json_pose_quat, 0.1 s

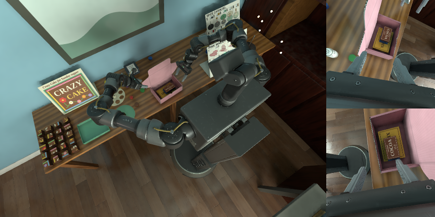R 501 -122 210, -1 45 -89, 100 2 0, 72. L 576 169 280, 2 -63 -78, -99 -11 6, 65. Base. Camera -60 349 1219, 37 -18 -91, -56 -83 -6
{"right": {"position": [0.501, -0.122, 0.210], "rotation": [0.166, -0.681, -0.695, -0.161], "gripper": 0.072}, "left": {"position": [0.576, 0.169, 0.280], "rotation": [0.242, 0.707, -0.623, 0.230], "gripper": 0.065}, "base": [0.000, 0.000, 0.000]}

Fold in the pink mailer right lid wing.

{"right": {"position": [0.495, -0.161, 0.243], "rotation": [0.222, -0.667, -0.679, -0.212], "gripper": 0.069}, "left": {"position": [0.614, 0.155, 0.280], "rotation": [0.271, 0.662, -0.644, 0.271]}}
